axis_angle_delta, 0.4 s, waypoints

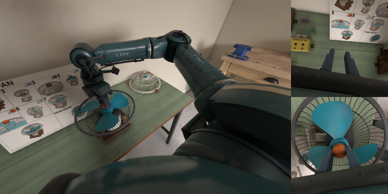R 438 -95 184, 0 -1 -100, -97 -24 0, 33. L 484 296 267, 54 -8 -84, -14 -99 0, 27. Base. Head -38 43. Camera 94 -51 507, 57 -45 -69, -62 -78 0

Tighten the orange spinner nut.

right position: 0.0 0.0 0.1; rotation: -0.08 -0.06 -1.00 1.4; gripper: 4.6
left position: 0.0 0.0 0.0
base: 0.0 0.0 0.0
head: 0.2 -0.1
